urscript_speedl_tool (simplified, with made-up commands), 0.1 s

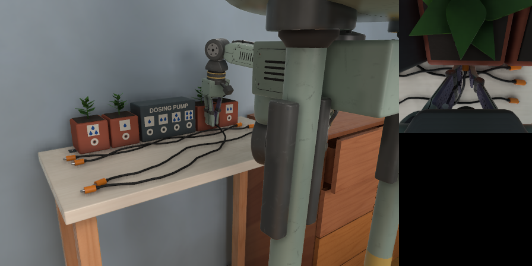R 45 269 1073, -6 99 10, 83 0 55, 13. Base. Camera 315, 0 28 96, 100 1 0

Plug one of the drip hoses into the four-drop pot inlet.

speedl(in_tool([0.009, -0.002, 0.001, 0.02, 0.05, -0.01]), a=5)
rq_move(254)
set_base([0.000, 0.000, 0.00])
